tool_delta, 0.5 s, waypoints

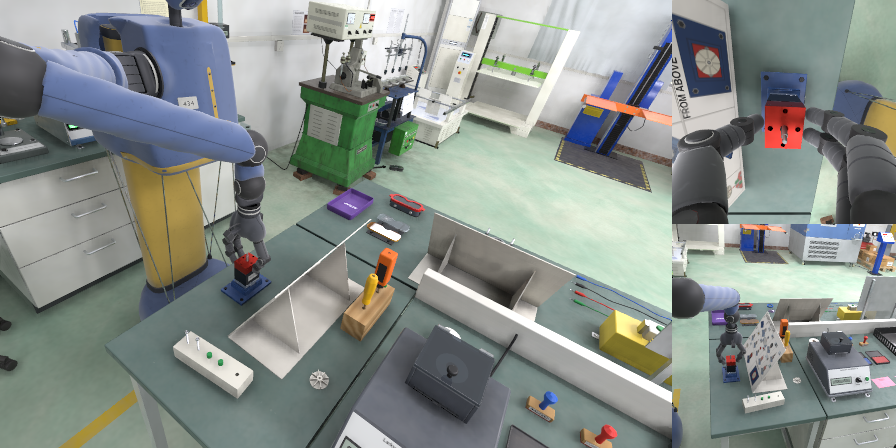R -156 717 789, -2 100 2, -82 -3 57, 53, tips 0 -38 177, 15 37 178, -15 37 178. Base. Camera 826, 9 57 82, 99 -15 0

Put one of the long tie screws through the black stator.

R500500478500500500503t500498500i500501500m500501500 B500500500
